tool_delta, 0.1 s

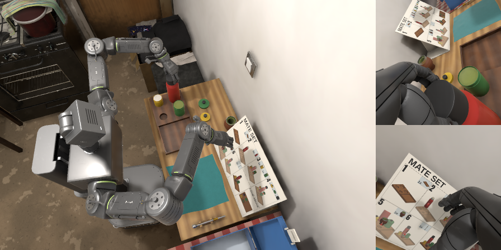R 97 985 401, 0 100 0, 99 0 14, 81, tips 13 -10 103, 18 89 104, 3 90 105, -11 90 102, -24 88 86. L -133 1071 821, 1 100 0, -72 0 69, 51, tips 13 -6 104, 21 -70 105, 6 -70 105, -9 -36 47, -18 -36 43. Base. Camera 1300, -4 90 44, 100 4 0

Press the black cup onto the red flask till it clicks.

R500500500 L501500502500500500501t500500500i500499500m500499500r500501500l500500500
